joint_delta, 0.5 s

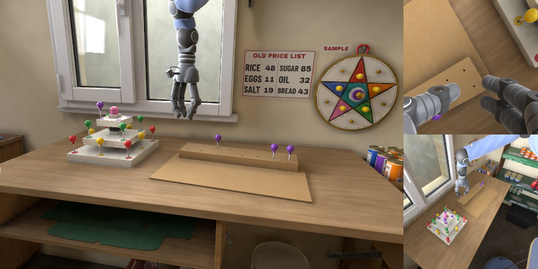R joints 117 37 -128 99 -66 18 99, 801 -270 1022, -1 2 -100, 64 77 1, 28, tips 0 -26 176, 15 24 178, -15 24 178. Torso joints 740. Base. Camera -104 -498 1196, 95 17 -26, 19 -98 2

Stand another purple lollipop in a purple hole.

R469561493435484482380500t500500500i500500500m500500500 B500500500
